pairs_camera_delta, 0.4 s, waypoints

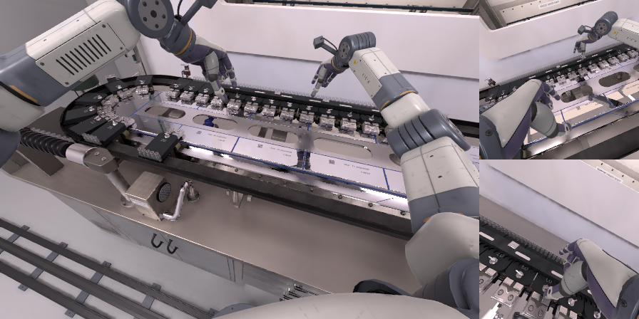R 303 -295 743, -23 56 79, 27 -75 61, 61, tips 15 -3 125, 17 98 126, 5 48 98, -11 47 99, -23 54 101. L -28 -178 465, 40 71 58, -32 70 -64, 37, tips 15 -11 125, 15 -82 126, 6 -44 74, -10 -40 66, -21 -39 60. Base. Camera 460, 0 -68 -73

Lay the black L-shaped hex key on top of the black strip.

R: position x=+0 y=+0 z=+0 grip=+11 thumb thumb_x=+0 thumb_y=-10 thumb_z=-2 index index_x=-2 index_y=+8 index_z=-3 middle middle_x=+1 middle_y=-5 middle_z=-22 ring ring_x=+2 ring_y=-7 ring_z=-32 little little_x=+2 little_y=-15 little_z=-37 | L: position x=+0 y=+0 z=+0 rotation rx=+0.0 ry=+0.2 rz=-0.6 grip=+1 thumb thumb_x=+1 thumb_y=+1 thumb_z=+0 index index_x=+0 index_y=+0 index_z=+0 middle middle_x=+0 middle_y=+0 middle_z=+0 ring ring_x=+0 ring_y=+0 ring_z=+0 little little_x=+0 little_y=+0 little_z=+0 | base forward=+0 left=+0 turn_left=+0.0
